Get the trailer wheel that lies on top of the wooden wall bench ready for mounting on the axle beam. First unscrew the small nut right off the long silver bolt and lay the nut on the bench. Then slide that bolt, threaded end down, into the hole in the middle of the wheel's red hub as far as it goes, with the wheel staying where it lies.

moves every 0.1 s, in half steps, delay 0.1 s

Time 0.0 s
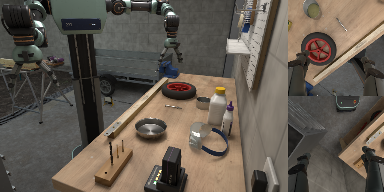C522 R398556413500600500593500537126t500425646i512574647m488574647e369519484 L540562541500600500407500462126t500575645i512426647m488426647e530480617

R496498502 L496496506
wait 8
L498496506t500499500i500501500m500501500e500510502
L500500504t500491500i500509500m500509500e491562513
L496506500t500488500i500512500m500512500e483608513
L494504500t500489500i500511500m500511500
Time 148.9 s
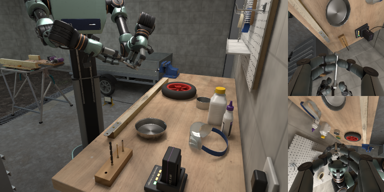C522 R472539447577548542441530575015t500483645i512516646m488516646e385516491 L487550454475581447560470426000t500511629i512493630m488493630e475543549

R498496504498498498500t500505500i500496500m500496500
R496496504496498500500t500499500i500496500m500496500
Ri500496501
R498498504498498498500i500496500m500496500
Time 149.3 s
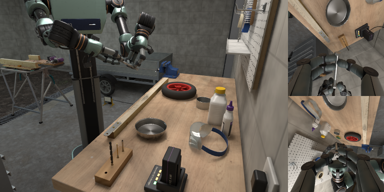C522 R472539447577548542441532574009t500485646i512512646m488512646e385516491 L487550454475581447560470426000t500511629i512494630m488493630e475543549

Ri500495500m500496501
R496496504494498498500i500494500m500496501
R496498504490496495500t500501500i500499500m500495500
R498498504467480482500t500504499i500498499m500498499
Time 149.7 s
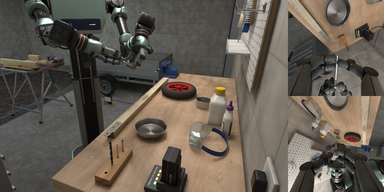C522 R472539447577548541440535572007t500483646i512508647m488508647e385516491 L487550454475581447560470426000t500511629i512493630m488493630e475543549

R498496504436460466500t500508497i500496497m500497497
R498496504421450457500t500509496i500494497m500497497
R498498504417448455500t500509496i500493496m500495497
R496498502413448454500t500509497i500492497m500494498
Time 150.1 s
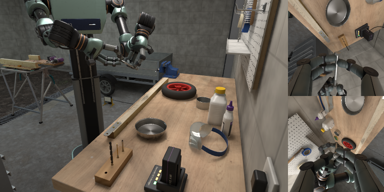C522 R472539447577547542440575526004t500486645i512508646m488507646e385515490 L487550454475581447560470426000t500511629i512494630m488493630e475543549

R496498502415448454500t500508497i500493497
R496496504415448454500
R496496504415448454500t500508497i500493497m500494498
R496498504413446454500
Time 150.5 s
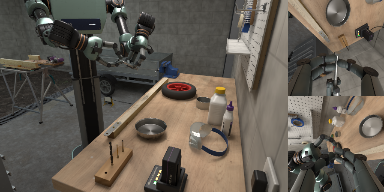C522 R472539447577548542473584453001t500487644i512506646m488506646e385516491 L487550454475581447560470426000t500511629i512494630m488493630e475543549

R496496504415448454500i500492497
R496496504417448455500
R496498502417448455500
R496498502415448454500
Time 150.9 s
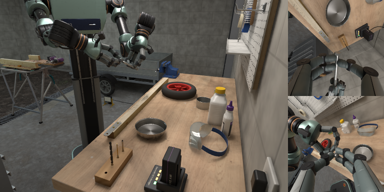C522 R472539447577548542524539411001t500488645i512506646m488505646e385516490 L487550454475581447560470426000t500511629i512493630m488493630e475543549

R496496504413448454500
R498496504415448454500
R498496504415446454500t500509496
R496496504417448455500
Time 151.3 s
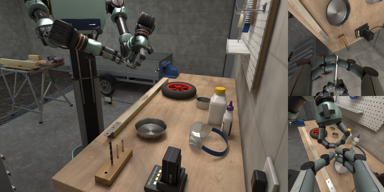C522 R472539447577548541560467427001t500487645i512506646m488505646e385516491 L487550454475581447560470426000t500511629i512493630m488493630e475543549

R496498504415448454500
R496498502415448454500
R496496504415448454500
R496496504415448454500
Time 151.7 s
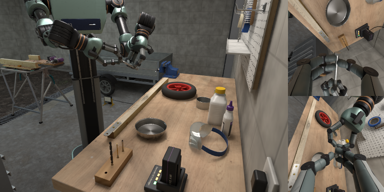C522 R472539446578548541556418490001t500488644i512506646m488505646e384516491 L487550454475581447560470426000t500511629i512493630m488493630e475543549

R498498504413446454500
R496496504415448456500
R496496504415448456500
R496498504415446454500
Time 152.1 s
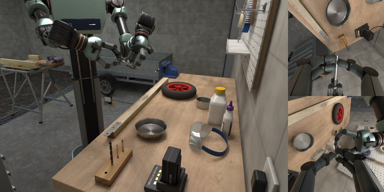C522 R472539447578548541516422561001t500488645i512506646m488505646e384516491 L487550454475581447560470426000t500511629i512494630m488493630e475543549

R496498504415446452500
R496498502413448452500
R496496502417450457500
R496496504440464470500
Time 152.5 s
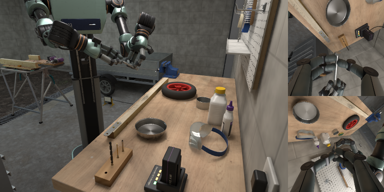C522 R472539446578547541465478591001t500488644i512506646m488505646e384516491 L487550454475581447560470426000t500511629i512494630m488493630e475543549

R498496504473484486500
hold
hold
R496498504t500508497m500496498
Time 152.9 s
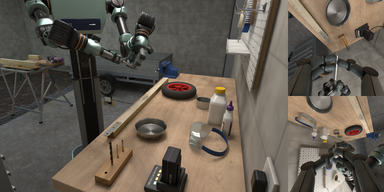C522 R472539446578548541453499588001t500488644i512506646m488505646e384516491 L487550455475581447560470426000t500511629i512494630m488493630e475543549

R496498504502502500500t500504499i500496499m500498500
R496498504504502502500t500499500i500501500m500501500
R496498504504502502500t500498500i500502500m500502500
R496498504508504505500t500497500i500503500m500503500
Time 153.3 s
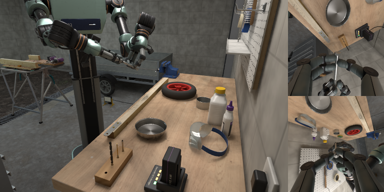C522 R472539446578548541454497589004t500486645i512507647m488507646e384516491 L487550455475581447560470426000t500511629i512494630m488493630e475543549

R498498504517510509500t500497500i500504500m500504500
R498496504545528523500t500494500i500510500m500511500
R498496504572546539500
R496498504583552543500t500499500m500507500
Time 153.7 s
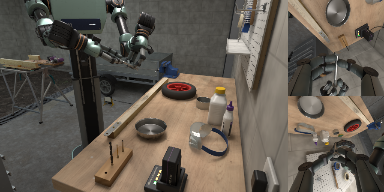C522 R472539446578548541477461589018t500480645i512515646m488515646e384516491 L487550454475581447560470426000t500511629i512493630m488493630e475543549

R496498504587554546500
R498498504587552546500
R498496504589554546500
R498496504589554546500
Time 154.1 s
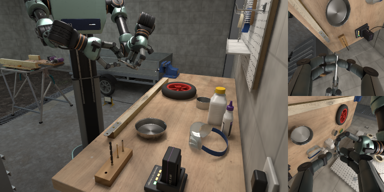C522 R472539446578548541529415544019t500481645i512518647m488518646e384516491 L487550454475581447560470426000t500511629i512493630m488493630e475543549

R498498504585552546500
R496498502585552546500
R496498504587554546500
R496496504589554546500
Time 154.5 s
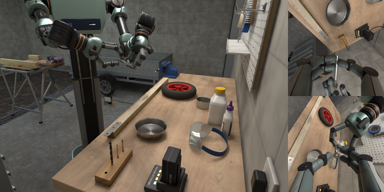C522 R471539446578548541561427470019t500481645i512518647m488518646e384516491 L487550454475581447560470426000t500511629i512493630m488493630e475543549

R498498504587554546500
R498498504587554548500
R498498504589554548500
R498496504587554546500
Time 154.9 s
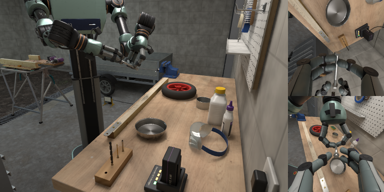C522 R472539447577548541552489415019t500481645i512518647m488518646e384516491 L487550454475581447560470426000t500511629i512493630m488493630e475543549

R496496504587554546500
R496498504585552546500
R498498502587554546500
R498498502587554546500
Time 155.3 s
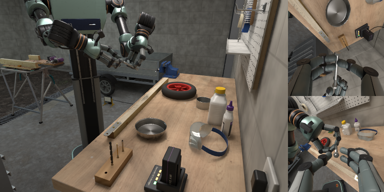C522 R472539446577548541508558419019t500481645i512518647m488518646e384516491 L487550454475581447560470426000t500511629i512493630m488493630e475543549

R498498504589554548500
R496496504587554546500
R496496504587556548500
R496498504587554546500
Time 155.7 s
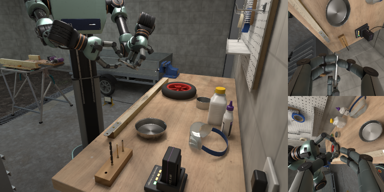C522 R471539446577548541457588478019t500481645i512518647m488518646e384516491 L487550454475581447560470426000t500511629i512493630m488493630e475543549

R498496504587554546500
R498498504587552546500
R498498504587554546500
R498498504585552546500
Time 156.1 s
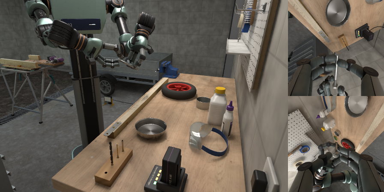C522 R471539446578548541437557552019t500481645i512518647m488518646e384516491 L487550454475581447560470426000t500511629i512493630m488493630e475543549

R498496504562538532500
R498496504527516514500
hold
hold
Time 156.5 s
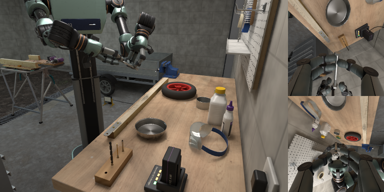C522 R472539446577547542441530575019t500481645i512518647m488518646e384516490 L487550454475581447560470426000t500511629i512493630m488493630e475543549

R496498504498500500500t500504500i500495500m500496500
R496496504
R498496504496498498500t500504500i500495500
Rt500504500i500495500m500496500 Lm500513491
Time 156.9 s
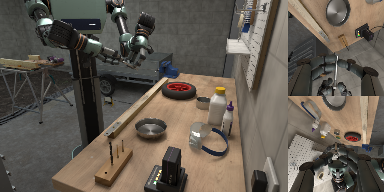C522 R472539446578548541441531574012t500485645i512514647m488514646e384516491 L487550454475581447560470426000t500511629i512494630m488493630e475543549

Rt500499500i500495500m500496500
R496498504498498500500i500495500m500496500
R496498504496498498500i500495500m500496500
Ri500495500m500496500
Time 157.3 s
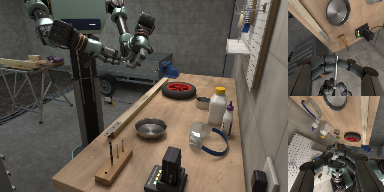C522 R471539446577548542440533573009t500484645i512509647m488510646e384516491 L487550454475581447560470426000t500511629i512493630m488493630e475543549

R498498504494498498500i500499499m500496500
R498496504484492493500m500496500
R498496504457474477500t500502500i500498499m500499500
R498498504428456461500t500506498i500494498m500497498
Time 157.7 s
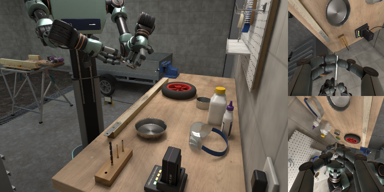C522 R472538446578548541438549561007t500483645i512508646m488507647e384516491 L487550454475581447560470426000t500511629i512493630m488494630e475543549

R496498504415448454500t500509496i500491497m500495497
R496498504413446452500t500510496i500491497m500493497
R496496504413446452500m500495498
R496496504413446452500m500495498
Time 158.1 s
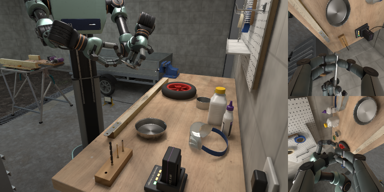C522 R471539446578547542453587489001t500486644i512505646m488505645e384516491 L487550454475581447560470426000t500511629i512494630m488493630e475543549

R496498504415448454500i500492497
R498498502413448454500
R498496504413448452500
R496496504413446452500
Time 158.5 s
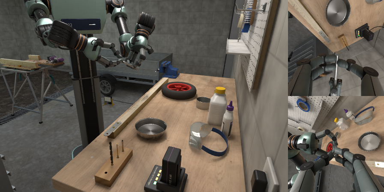C522 R472539446578547542499567426001t500487644i512505646m488505645e384516491 L487550454475581447560470426000t500511629i512494630m488493630e475543549

R496498504411446452500
R496496504413448454500
R496496504413446452500
R498496504411444452500
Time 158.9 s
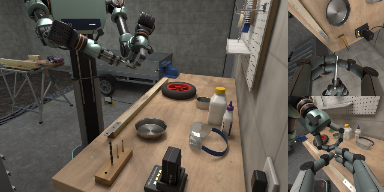C522 R471539446578547542548500412001t500487644i512505646m488505645e384516490 L487550455475581447560470426000t500511629i512494630m488493630e475543549

R496498504413448454500i500491496
R496498504413448454500
R496498504413446452500
R498496504413446452500
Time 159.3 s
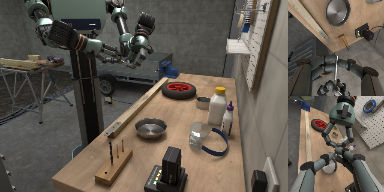C522 R471539446577547542563435458001t500487644i512504646m488505645e384516490 L487550455475581447560470426000t500511629i512494630m488493630e475543549

R496496502411446452500
R496498504413448454500
R496498504411446452500
R496498504411446452500
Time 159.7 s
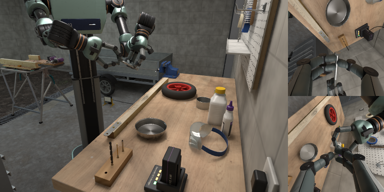C522 R471539446577547542535413534001t500487644i512504646m488505645e384516490 L487550454475581447560470426000t500511629i512494630m488493630e475543549

R496496504413446454500
R496496504413448454500
R498496504411446452500
R498498504413448454500
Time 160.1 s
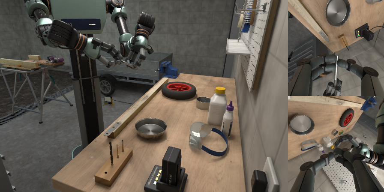C522 R471539446577548542484451586001t500487644i512504646m488505645e384516490 L487550454475581447560470426000t500511629i512494630m488493630e475543549

R496498504413448454500
R496498504438462466500
hold
R498496502494496498500t500506498i500493496m500497499
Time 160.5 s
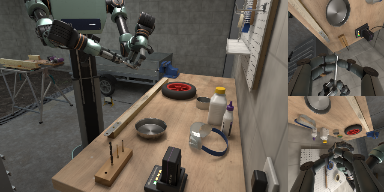C522 R471539446577548542454498589001t500487644i512504646m488505645e384516491 L487550455475581447560470426000t500511629i512494630m488493630e475543549

Rt500505499i500493497m500498500
Rt500505498
R496498504t500505498i500494497
Rt500502499i500497499m500499499
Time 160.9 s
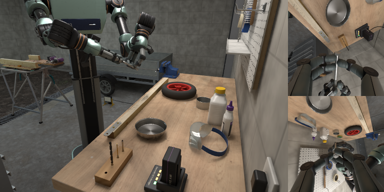C522 R471538446577548542453499588002t500486645i512504646m488506646e384516490 L487550454475581447560470426000t500511629i512494630m488493630e475543549

R496498504502502500500t500499500i500501500m500500499
Rt500498500i500502500m500502500
R498498504504502502500t500497500i500503500m500503500
R498498504508504505500t500496500i500504500m500505500
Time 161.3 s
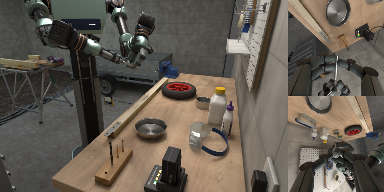C522 R471539446577548542454496589006t500484645i512506646m488507646e384516490 L487550454475581447560470426000t500511629i512493630m488493630e475543549

R498496504512508507500t500495500i500512500m500511500
R498496504535522518500t500498500i500512500
R498498504566540534500t500501500i500508500m500507501
R496498504581552543500
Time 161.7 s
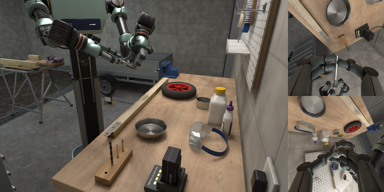C522 R471539446577548542473465590019t500480645i512517646m488517646e384516490 L487550454475581447560470426000t500511629i512493630m488493630e475543549

R496496504585554548500t500501500
R498498504587554548500
R498496504587554546500
R498498504589554546500
